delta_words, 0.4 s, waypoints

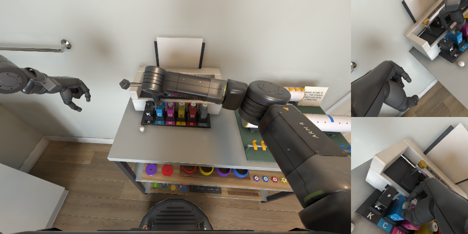R -75 456 453, 2 100 1, 0 -1 100, 8, tips 15 29 124, 15 61 126, 7 45 63, -10 42 56, -22 42 51. L -339 374 362, 1 100 0, -27 0 -96, 21, tips 15 -22 124, 15 -72 126, 7 -44 74, -10 -40 66, -21 -39 59. Base. Head 0 50. Camera 565, 0 78 62, 100 0 0

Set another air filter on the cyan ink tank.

R down 2 close 8t501514496i502486496m500500500r500500500l500500500 L right 0 close 1t500500500i500500500m500500500r500500500l500500500
